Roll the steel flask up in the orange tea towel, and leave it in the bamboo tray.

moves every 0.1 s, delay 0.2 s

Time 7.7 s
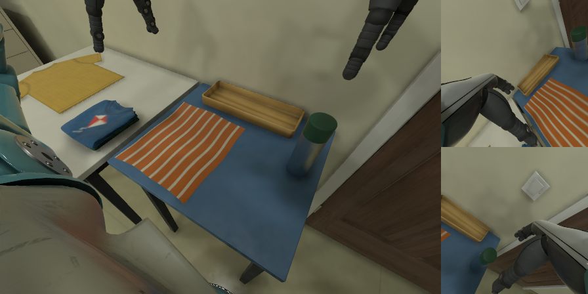C551 R551529311500600500564500577096t515488623i521606624m504606625e581516248 L456537345500600500436500423096t515512623i521394624m504394625e400546315 E540551

hold
B499503501
B496510502
B491520504
B486531506
B482540507
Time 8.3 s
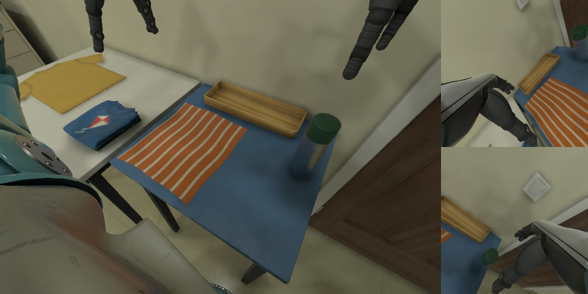C551 R550529311500600500564500577096t515488623i521606624m504606625e582516248 L456537345500600500436500423096t515512623i521394624m504394625e400546315 E540551

B479546509
B477552510
B475556511
B474559512
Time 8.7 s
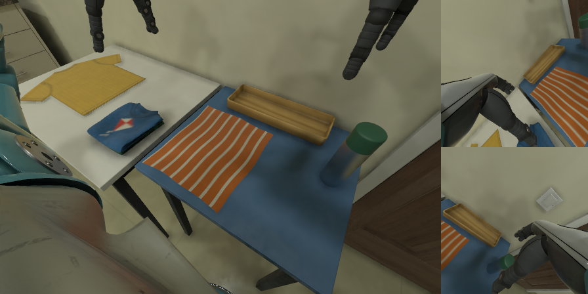C551 R550529311500600500564500577096t515488623i521606624m504606625e584516247 L456537345500600500436500423096t515512623i521394624m504394625e403546315 E540551

B473560512
B473559511
B475555511
B477551510
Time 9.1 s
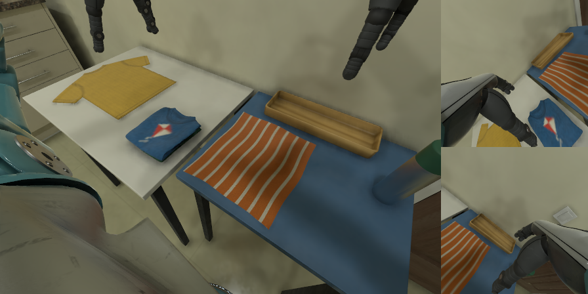C551 R551529311500600500564500577096t515488623i521606624m504606625e585516247 L456537345500600500436500423096t515512623i521394624m504394625e404546315 E540551

B480545509
B483538507
B487529506
B491520504
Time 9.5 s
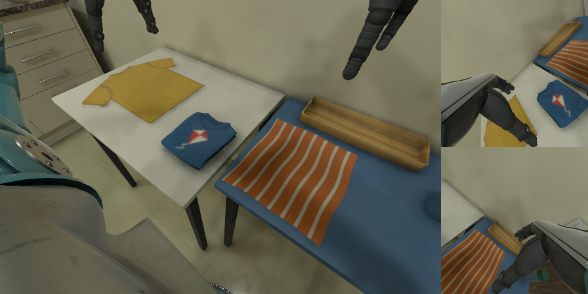C551 R551529311500600500564500577096t515488623i521606624m504606625e584516247 L456537345500600500436500423096t515512623i521394624m504394625e403546315 E540551

B496510502
hold
hold
hold
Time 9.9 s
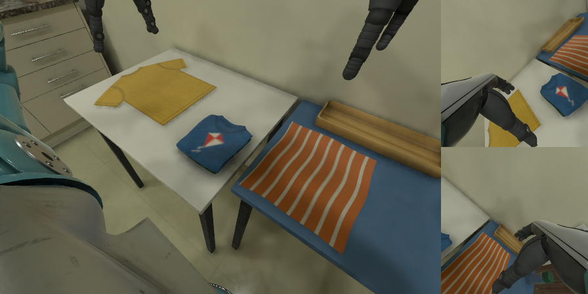C551 R551529311500600500564500577096t515488623i521606624m504606625e582516248 L456537345500600500436500423096t515512623i521394624m504394625e400546315 E540551

hold
hold
hold
hold
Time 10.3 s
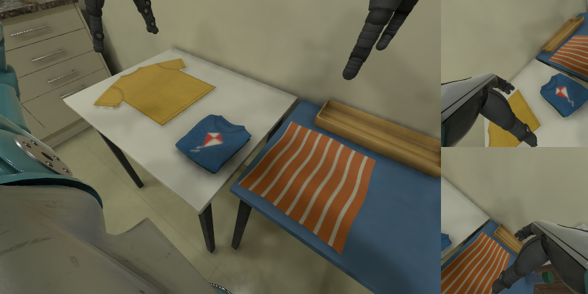C551 R550529311500600500564500577096t515488623i521606624m504606625e581516248 L456537345500600500436500423096t515512623i521394624m504394625e400546315 E540551

R500504501 L500503501
R501512501e503510502 L501511501e506514505
R502520502e506516503 L502520501e509525508
R502525502499500501500e508518504 L502525502499500500500e506527506
R500522500e507516504 L500522501e501522503
R499514498500500500500e505513504 L498515498e500516502
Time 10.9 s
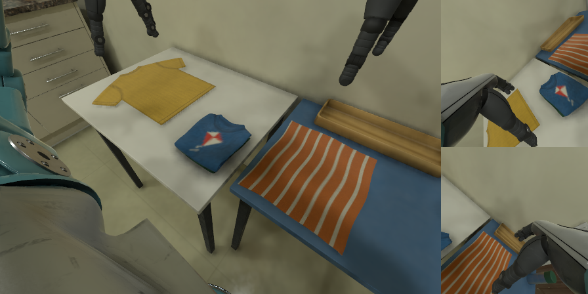C551 R550531311500600500564500577096t515488623i521606624m504606625e582517248 L456539345500600500436500423096t515512623i521394624m504394625e401549316 E540551

R498505497501500499500e502505502 L498506497501500500500e499508501
hold
hold
R500500500
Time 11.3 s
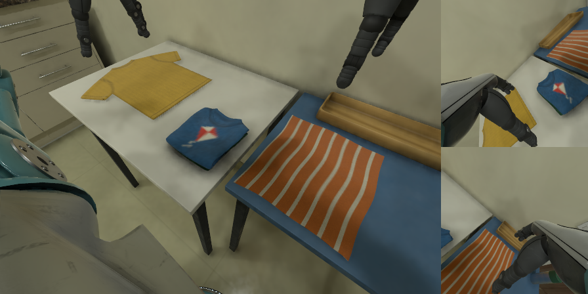C551 R547529307500600500564500577096t515488623i521606624m504606625e581513246 L452536341500600500436500423096t515512623i521394624m504394625e398548313 E540551

hold
hold
E493500
E471498
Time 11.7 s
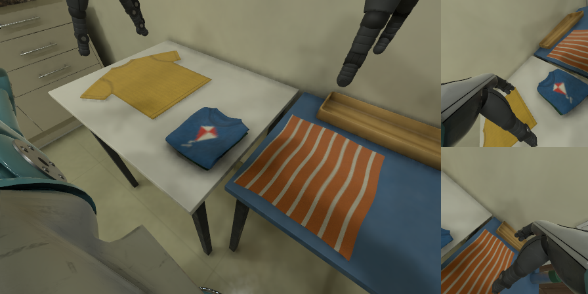C551 R546529307500600500564500577096t515488623i521606624m504606625e581512245 L452536341500600500436500423096t515512623i521394624m504394625e398547313 E540551

E439496
E408493
E389492
E388492
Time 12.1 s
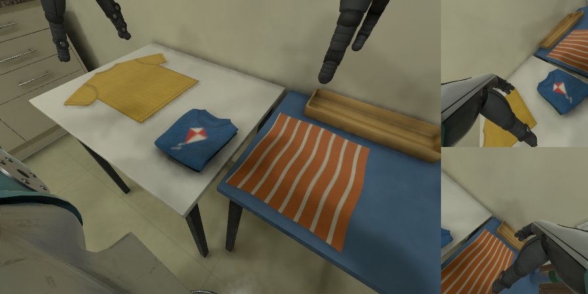C551 R538529311500600500556500583096t515488623i521606624m504606625e579513254 L440536335500600500444500417096t515512623i521394624m504394625e389548302 E534550

E405494
E438496
hold
hold
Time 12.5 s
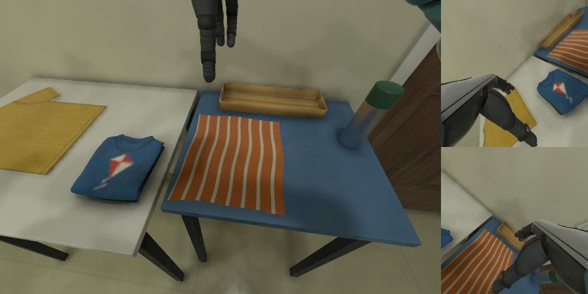C549 R496530317500600500512500599096t515488623i521606624m504606625e558513285 L398537295500600500488500401096t515512623i521394624m504394625e368548242 E507548

hold
hold
hold
hold
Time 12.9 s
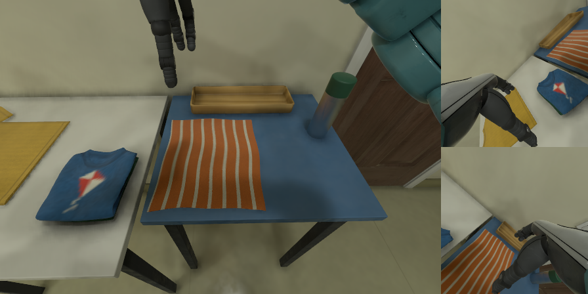C549 R486530316500600500501500600096t515488623i521606624m504606625e552514291 L392537283500600500499500400096t515512623i521394624m504394625e367548227 E501548

R505502501501502501500 L502502501
R512505502503505503500e516501502 L504504503t500498501i500502501m500503500
R521509504505509505500e527496501 L508508506500501500500t500495501i500503501m500502500
R529511505506512506500t500501500e536493499 L511511509t500499501i500502501m500502500
R534514506507513507500i500499500m500499500e543494497 L513513510500502500500t500495501i500503501m500501500
R537514507507514508500t500499500i500499500m500499500e543493494 L513512511t500497500i500503500m500503500
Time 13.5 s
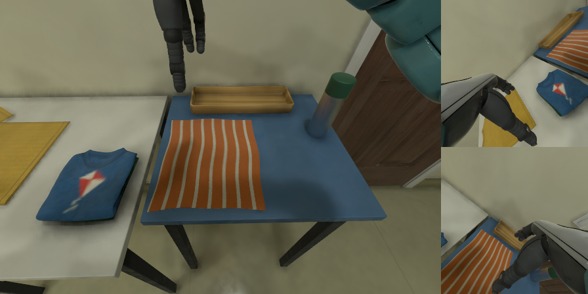C549 R491532317496600504508496600096t515488623i521606624m504606625e558514291 L393539284500600500498500400096t515510624i521396625m504396625e367549227 E501548

R537515506507515508500t500500501e541492491 L514513510500501500500t500496501i500501500m500502500
R537514506507515508500m500499500e538492489 L514513510500502500500t500490502i500505501m500504500
R536515506508515508500e537490486 L514513511t500497500i500499499m500504500
R536515506508515508500i500499501m500499500e532490485 L514513511m500505500
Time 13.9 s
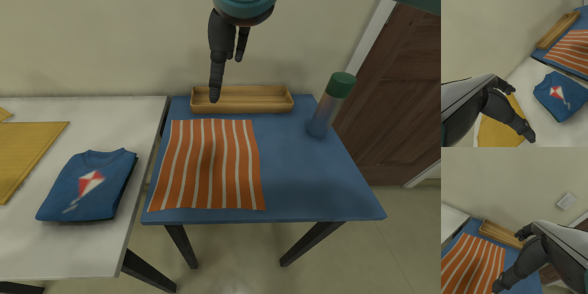C549 R505538320487598517529488595096t515488623i521604624m504605625e575510289 L399544289500600499496499400091t515506624i521402627m504398625e367549227 E501548

R536515506507515508500t500501500m500499500e531491484 L514514511500501500500m500505500
R536515506507514508500m500499500e528497486 L513514510501502500500t500501499i500498498m500505500
R536515507507514508500m500499500e527507490 L513514510501502499500t500498500i500501498m500501500
R536515507508515508500t500501500i500499500m500499500e525513493 L514513511500502499500t500492501i500498499m500502500
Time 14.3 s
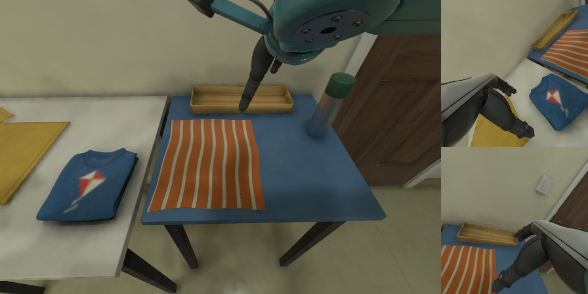C549 R520544324480593531551482584096t515490624i521604625m504605625e590507283 L405550293500600499494499400083t516502625i521405627m504403625e367548228 E501548

R536516506508515508500m500499500 L514513511t500499500i500496499m500502500
R535516506508515508500i500499500m500499500 L514513510500501500500t500497499i500502499m500505500
R535516506507515508500m500499500 L514514510501502500500i500508499m500505500
R535516506507515508500m500499500 L513513511501502500500t500497500i500510500m500505500
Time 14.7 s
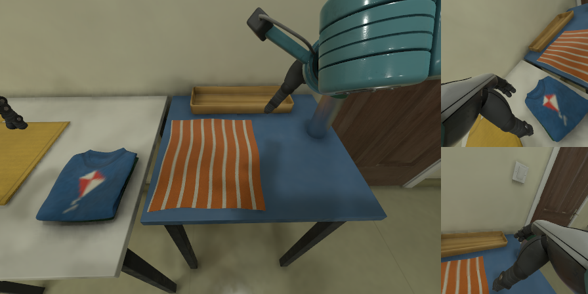C549 R535550327477586546569481570096t515491624i521602625m504603625e601512279 L410556298500600499492499400078t516498625i521403626m504406625e367545228 E501548

R535515506508515508500e517515491 L513513511t499495500i500505500m500504500
R535515507508515508500t500501500i500499500m500499500e517514490 L514513510500501500500t500493500i500504500m500502500
R535516507508515508500e517517490 L514513510500502500500t500484500i500508500m500504500
R535516506508515508500t500501501m500499500e515516490 L514513511t500497500i500504500m500505500
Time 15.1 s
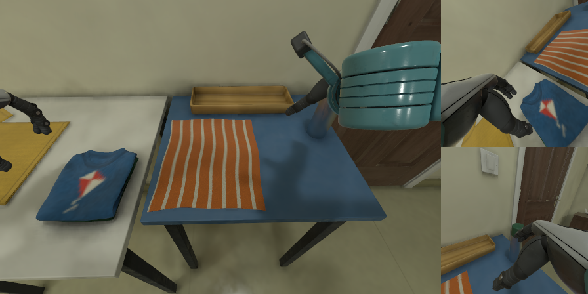C549 R550556330479577560585484551096t515491624i521602625m504603625e609519276 L416562302500600500490500401068t515496624i521412625m504412625e366539229 E501548

R535516506508515508500m500499500 L514513511501501499500t500498500i500503500m500502500
R534515507508515508500m500499500 L514513510501501499500t500493499i500506499m500505499
R533515507507515508500t500501500m500499500 L513513510500502500500t500501500i501500500m499500500
R531514506507513507500t500501500i500499500e511521490 L512512510500502500500t500494500i500504500m500503500
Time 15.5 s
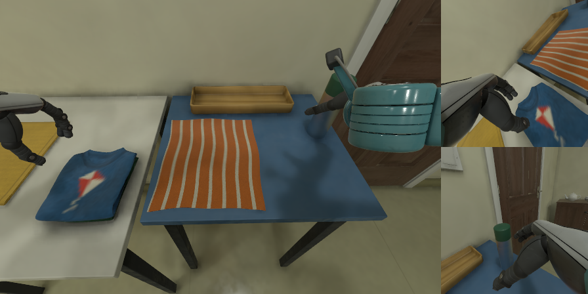C549 R565562333484567572595490530095t515492624i521601625m504602625e616526271 L422567307500600500488500401055t515487624i521418625m504416625e367528231 E501548

R523511505505510505500e510523492 L509509507t500502500i500500501
R515507503504507503500e506519495 L506506504t500501500i500501500m500503500
R507503501e503511497 L503503502
R502501500501501501500
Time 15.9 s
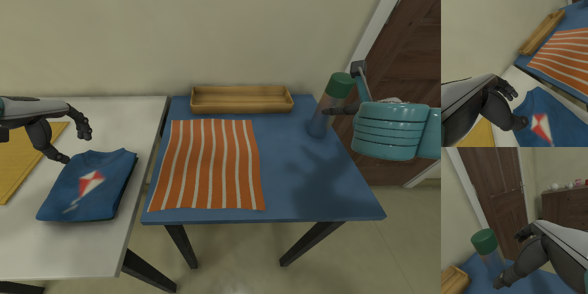C549 R578568337492559580599498511093t515493624i521600625m504601625e621534268 L427572311500600500486500401048t515483624i521421625m504419625e370519236 E501548

hold
hold
R500503504m500499500
R499506508t500501500i500499500
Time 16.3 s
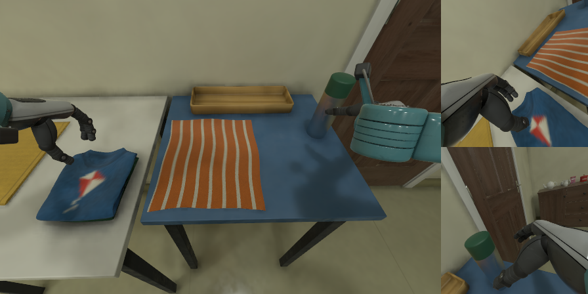C549 R580569337494557582600500508093t515493624i521600625m504601625e622538267 L428573311500600500486500401049t515485624i521421625m504421625e371518237 E501548

R498510515t500505501i500496501m500498500
R498514520t500502500i500498500m500498500
R498516523t500503500i500497500
R498517524t500507501i500495501m500497500
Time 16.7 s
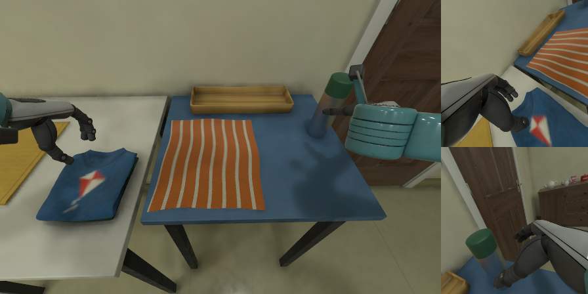C549 R579571340494557582600500508090t515495625i521599625m504600625e620539268 L428573311500600500486500401049t515485624i521421625m504421625e371518237 E501548

R498517524t500501500i500499500m500499500e490514510
R498516522t500505500i500497500m500497500e491518508
R498512517t500497499i500502499m500499500e493516506
R499507511500500500500e496510503
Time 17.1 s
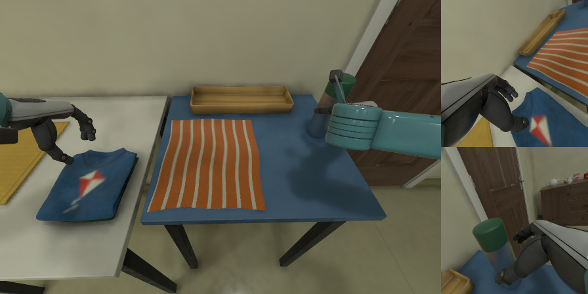C549 R579578350494557582600500508081t515500625i521594626m504597625e616543273 L428573311500600500486500401049t515485624i521421625m504421625e371518237 E501548

R499503505e498505501
R500501501
hold
Rt500503500i500496500m500497500
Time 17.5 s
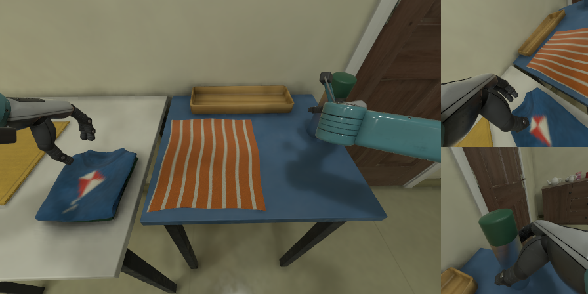C549 R578582356494557582600500508083t515498624i521596625m504596625e614548275 L428573311500600500486500401049t515485624i521421625m504421625e371518237 E501548

Rt500505500i500494500m500495500
Rt500505500i500494500m500495500
R500500500t500505500i500494500m500495500
Rt500505500i500494500m500495500
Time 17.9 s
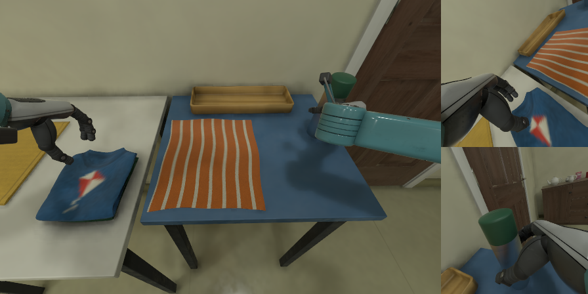C549 R578582356494557582600500508076t515501624i521591625m504593625e614548275 L428573311500600500486500401049t515485624i521421625m504421625e371518237 E501548

Rt500505500i500494500m500495500
Rt500505500i500494500m500495500
Rt500505500i500494500m500495500
Rt500505500i500495500m500495500
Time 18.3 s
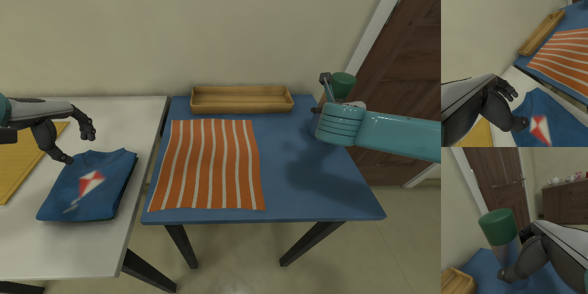C549 R578582356494557582600500508064t516507624i521584625m504587625e614548274 L428573311500600500486500401049t515485624i521421625m504421625e371518237 E501548

Rt500504500i500500501m500495500
Rt499500500i500501500m500495500
Ri500499500m499500500
Rt500511499i500492499m500497499
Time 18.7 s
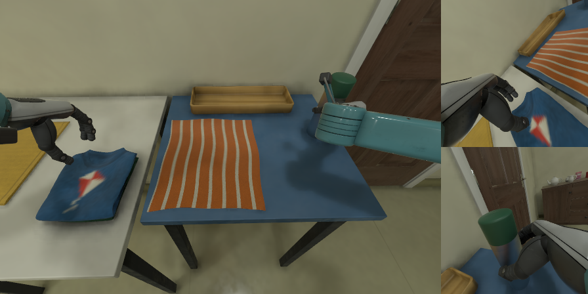C549 R578582356494557582600500508056t515510624i521582626m504581625e614548274 L428573311500600500486500401049t515485624i521421625m504421625e371518237 E501548

Rt502524497i500485498m500494499
Rt502531494i500480497m500490498
Rm500490498
Rt502531493i499478496m500488498
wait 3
R500495497499499499500
R500488494498498498500
R498479491497497497500 L500500500
